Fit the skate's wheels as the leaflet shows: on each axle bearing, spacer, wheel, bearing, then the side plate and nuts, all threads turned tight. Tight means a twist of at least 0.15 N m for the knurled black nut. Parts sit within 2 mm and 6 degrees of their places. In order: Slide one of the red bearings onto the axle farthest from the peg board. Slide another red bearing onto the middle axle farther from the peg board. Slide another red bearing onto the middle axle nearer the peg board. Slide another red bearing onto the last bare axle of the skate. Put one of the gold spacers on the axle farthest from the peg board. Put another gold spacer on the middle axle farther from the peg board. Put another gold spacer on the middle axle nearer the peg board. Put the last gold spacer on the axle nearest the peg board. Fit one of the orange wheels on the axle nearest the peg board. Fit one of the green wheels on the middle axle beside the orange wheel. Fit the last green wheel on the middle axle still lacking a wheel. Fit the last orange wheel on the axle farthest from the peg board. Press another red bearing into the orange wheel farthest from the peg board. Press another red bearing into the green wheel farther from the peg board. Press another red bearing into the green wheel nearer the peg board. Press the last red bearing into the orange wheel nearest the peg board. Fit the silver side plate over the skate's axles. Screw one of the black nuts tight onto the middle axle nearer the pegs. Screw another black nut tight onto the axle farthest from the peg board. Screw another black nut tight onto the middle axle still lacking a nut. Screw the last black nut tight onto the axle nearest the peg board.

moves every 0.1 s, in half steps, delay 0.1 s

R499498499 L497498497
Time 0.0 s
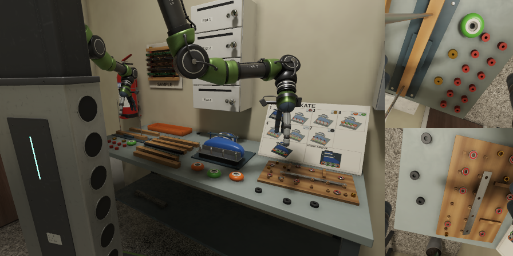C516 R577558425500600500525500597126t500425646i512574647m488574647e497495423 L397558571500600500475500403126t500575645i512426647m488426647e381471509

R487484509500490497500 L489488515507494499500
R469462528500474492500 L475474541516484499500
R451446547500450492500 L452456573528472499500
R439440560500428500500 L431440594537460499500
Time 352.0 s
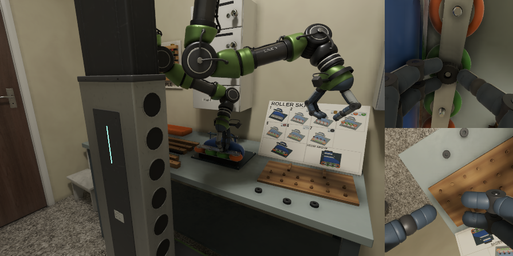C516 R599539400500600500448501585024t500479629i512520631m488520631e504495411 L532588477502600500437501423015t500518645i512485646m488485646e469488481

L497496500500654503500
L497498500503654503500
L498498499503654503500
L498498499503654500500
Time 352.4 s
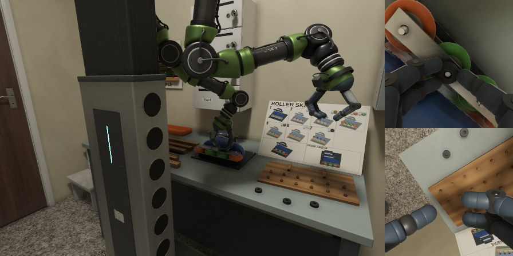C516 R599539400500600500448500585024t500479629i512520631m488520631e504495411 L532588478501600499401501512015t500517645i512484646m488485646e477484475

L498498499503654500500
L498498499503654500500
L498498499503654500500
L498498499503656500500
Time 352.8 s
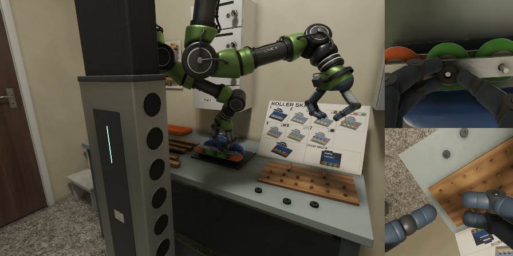C516 R599539400500600500448500585024t500479629i512520631m488520631e504495411 L533588478500600499438501578015t500517645i512484646m488485646e469488472

L498498499501656498500
L498498499501656498500
L497498497501654498500
L497498497501648498500
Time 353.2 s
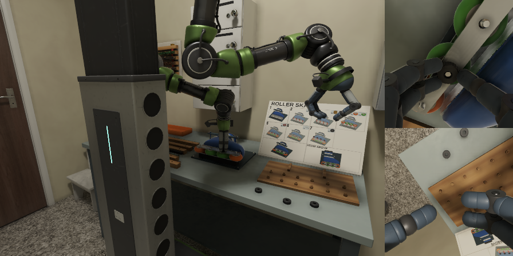C516 R599539400500600500448500585024t500479629i512520631m488520631e504495411 L533588478499600499534502594015t500517645i512484646m488485646e449495473

L496496499503632497500
L496498499500614497500
L496498499500596497500
L497498500500566497500
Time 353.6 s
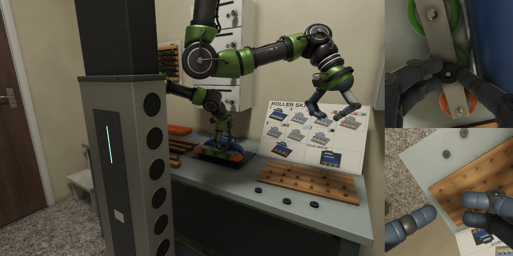C516 R599539400500600500448500585024t500479629i512520631m488520631e504495411 L533588477499600500589501545015t500518645i512485646m488486646e439496475

hold
L497498500500512497500
hold
hold
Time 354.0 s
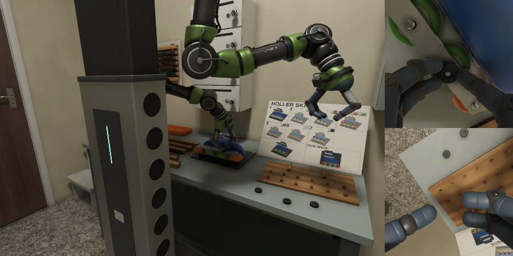C516 R599539400500600500448500585024t500479629i512520631m488520631e504495411 L533588477500600500597500525015t500517645i512485646m488485646e437496475

Lt500493497i500505498m500504498
Lt500498499i500502499m500501499
Lt500501500i500499500m500499500
Lt500502500i500498500m500498500
Lt500503500i500497500m500497500
Lt500502500m500498500
L498498499500496500500
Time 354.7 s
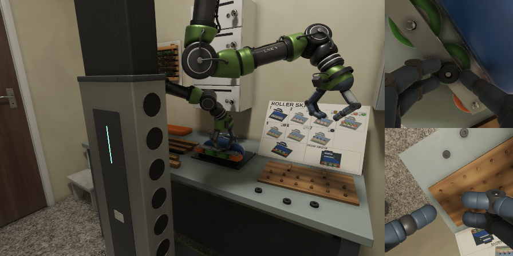C516 R599539400500600500448500585024t500479629i512520631m488520631e504495411 L533588478500600500597500525021t500521645i512482646m488482646e437496475

L498498499500470500500i500499500m500498500
L498496499500438500500i500498500
L497496500500412500500m500498500
L499496502500390500500
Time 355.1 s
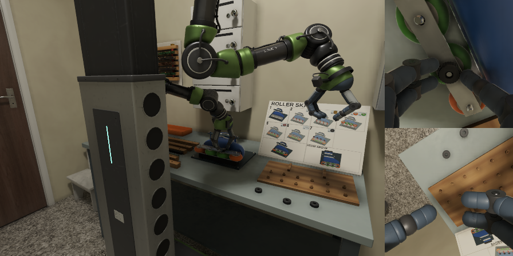C516 R599539400500600500448501585024t500479629i512520631m488520631e504495411 L533587477499600499590501544023t500521645i512480646m488481646e438496475

L500496500501372498500
L500498500501358498500
L500498500501352498500
L500498500500350500500
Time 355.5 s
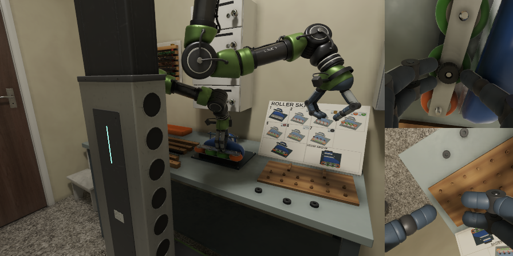C516 R599539400501600500448501585024t500479629i512520631m488520631e504495411 L533587478501600499526501597024t500521645i512479646m488480646e451494473

L498498499500350500500
L498498499500350503500t500501500
L496498499500350503500
L496498499499350502500
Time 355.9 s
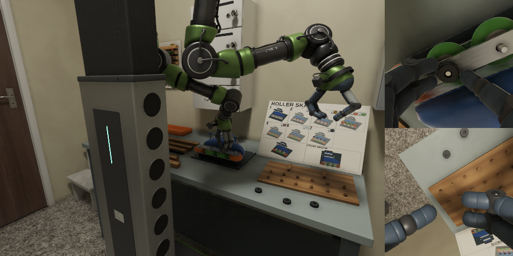C516 R599539400500600500448500585024t500479629i512520631m488520631e504495411 L533587478501600500442500581025t500522645i512479646m488480646e468489471

L496500499497350500500
L496502499497352500500
L498502499497356500500
L496502499499396502500
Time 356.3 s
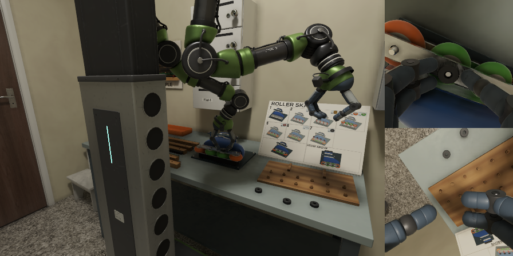C516 R599539400500600500448500585024t500479629i512520631m488520631e504495411 L532588477501600500402501518025t500522645i512479646m488480646e476485474

L497500500499442502500
hold
Li500500501
hold
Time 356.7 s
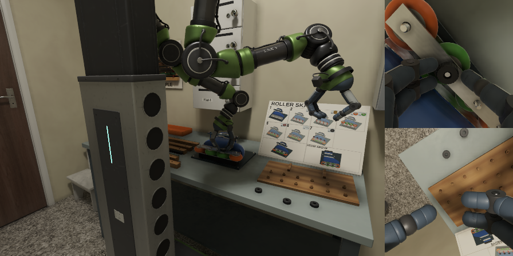C516 R599539400500600500448500585024t500479629i512520631m488520631e504495411 L532588477500600500402500482025t500522645i512479646m488480646e478484478

Lt500498500i500502500m500502500
Lt500496500i500505500m500504500
Li500505500
Lt500496500i500505500m500504500
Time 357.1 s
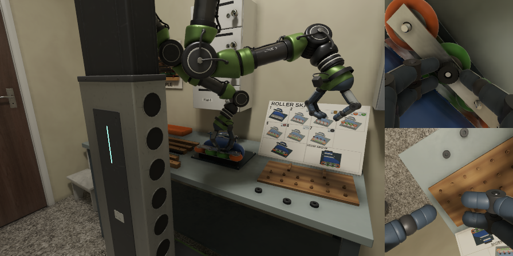C516 R599539400500600500448500585024t500479629i512520631m488520631e504495411 L533588477500600500402500483020t500520645i512482647m488482646e478484478

Lt500501500i500505500m500504500
Li500501500m500504500
Lt500492497i500506497m500505498
L496500499t500481492i500513494m500511495
L496500499500506500500t500474487i500520491m500519491
L497500500500544500500t500476489
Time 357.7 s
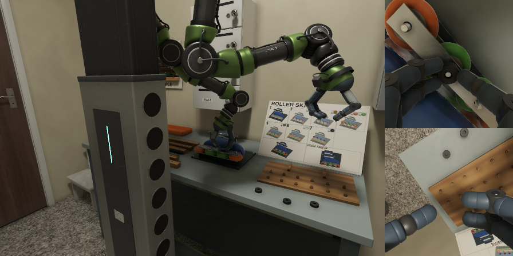C516 R599539400500600500448500585024t500479629i512520631m488520631e504495411 L532588477500600500402500483014t500517644i512485646m488485646e478484478

L498500499500592500500t500478490i500520491
L498502499500630500500t500483493m500516493
L498504499500646500500t500484493i500517493m500514494
L498504499500650500500
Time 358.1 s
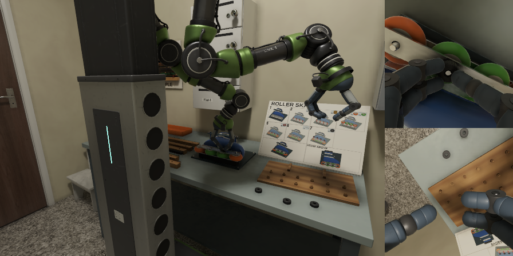C516 R599539400500600500448500585024t500479629i512520631m488520631e504495411 L533587478500600500406500533007t500512642i512487645m488488645e478484475

L497504500501650498500t500482492i500517492m500515493
L496504499501650498500
L496504499501650498500
L497504500500652500500
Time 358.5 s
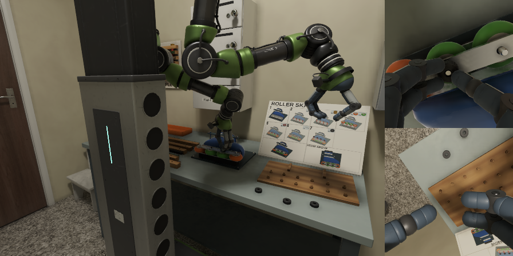C516 R599539400500600500448500585024t500479629i512520631m488520631e504495411 L533587478500600499475501597007t500511642i512487646m488488645e461491471

L497504500500652500500
L496504499501652498500
L496504499501650498500
L496504499501636498500
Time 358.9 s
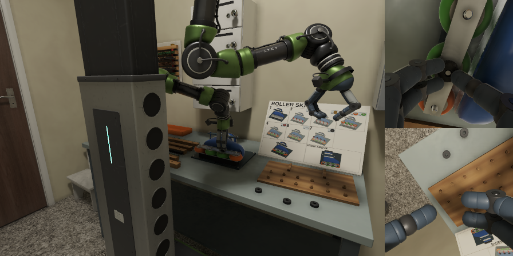C516 R599539400500600500448500585024t500479629i512520631m488520631e504495411 L533587478499600499558501581007t500511642i512487645m488488645e445495474

L496506499501620498500
L494506501501604498500
L495508503501576498500
hold
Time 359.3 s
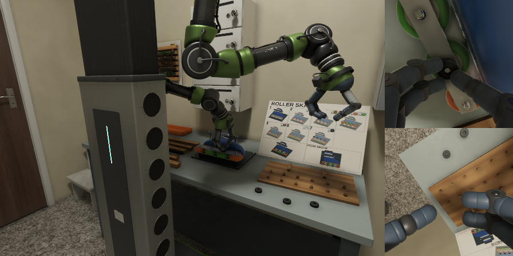C516 R599539400500600500448500585024t500479629i512520631m488520631e504495411 L534587477500600500593500536006t500510642i512485646m488490645e439496475

hold
L492506506
hold
hold
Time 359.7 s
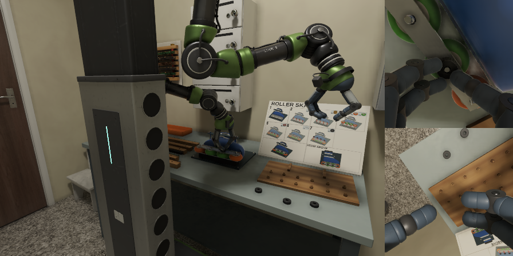C516 R599539399501600500448500585024t500479629i512520631m488520631e504495411 L534587477501600500597500526005t500510642i512484646m488491644e438496475

Rt500495505i500504504m500504504
Rt500480514i500518513m500518513
Rt500461517i500538517m500538517
Rt500455511i500543512m500543512
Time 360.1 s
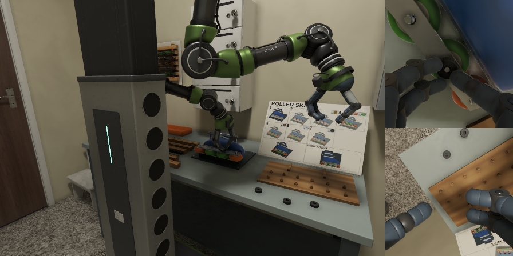C516 R599539400500600500448500585059t500461643i512537643m488537644e504495411 L534587477501600500597499526005t500510642i512484646m488491644e437496475

Ri500536503m500536503
Rt500483499m500521498
Rt500492498i500510498
Rt500496499
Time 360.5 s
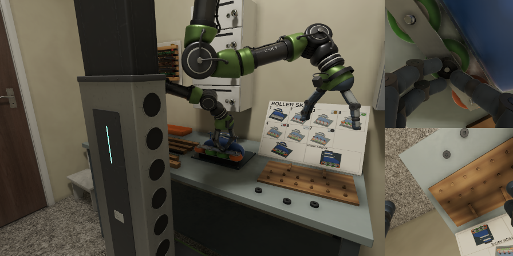C516 R599539400500600500448500585126t500428646i512572647m488573647e504495411 L534587477501600500597499526005t500510642i512484646m488491644e437496475

Rt500500499i500498500m500498500 Lt500484492
R499508510t500511500i500488500m500488500 Lt500489495i500516494m500507496
R500520518t500512500i500488500m500488500 L494504508t500501500i500505498m500497500
R502536533500502500500t500512500i500489500m500489500 L495478512502500501500t500511503i500496500m500489502
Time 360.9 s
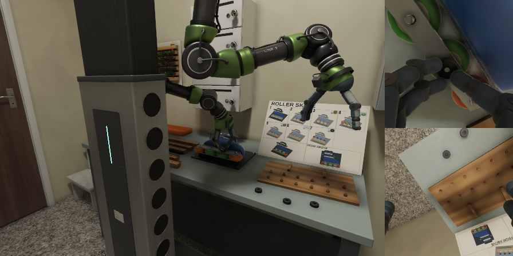C516 R599540401501600500448500585112t500435646i512564647m488564647e504495411 L534587477501600500597500526005t500510642i512484646m488491644e437496475

R500548544500506500500t500511500i500489500m500489500 L497444519502496501500t500513504i500494501m500486502
R495556556500512500500t500512500i500488500m500489500 L498402537500478500500t500513504i500492501m500485502
R488564561500518500500t500512500i500489500m500489500 L495372550500460500500t500506502i500495501m500493501
R478566560500524500500t500512500i500489500m500489500 L477366562500434500500i500498500m500498500
